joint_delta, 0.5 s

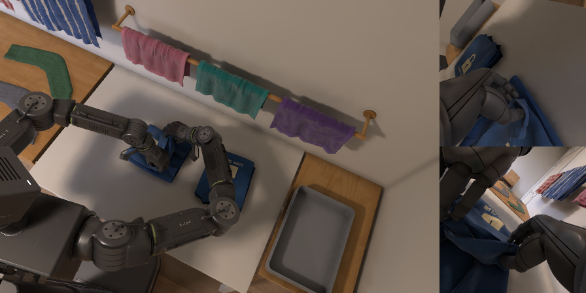R joints 55 54 -69 84 129 -53 -78, 525 -182 852, 7 36 -93, 16 92 37, 23, tips 13 21 104, 18 57 105, 3 57 105, -11 57 102, -23 59 92. L joints 81 -1 -99 84 89 -56 -17, 399 -166 852, 3 20 -98, 17 96 20, 20, tips 12 -22 105, 17 -54 105, 3 -56 105, -10 -55 102, -23 -56 92. Torso joints 688. Base. Camera 7 -435 1999, 43 5 -90, 28 -96 8

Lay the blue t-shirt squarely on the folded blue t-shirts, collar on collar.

R562518441523425489579515t500493500i500507500m500508500r500508500l500508500 L479492513488495527490516t500506500i500491500m500492500r500491500l500490500 B500500500
